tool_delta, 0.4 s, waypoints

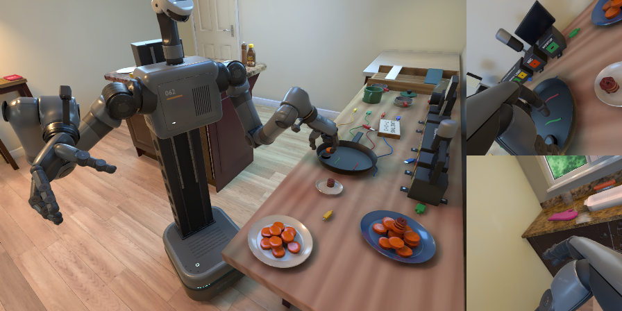R -299 284 359, 79 46 -40, -49 9 -87, 96, tips 17 -13 122, 29 106 123, 6 107 125, -18 107 121. L 297 489 784, 9 97 24, -98 4 21, 28, tips 16 -16 123, 26 -77 125, 6 -44 75, -13 -40 66. Camera 576, -4 54 84, 100 7 0

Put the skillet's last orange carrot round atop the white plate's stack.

R500500500 L427469531488510452501t500500500i500500500m500500500r500500500
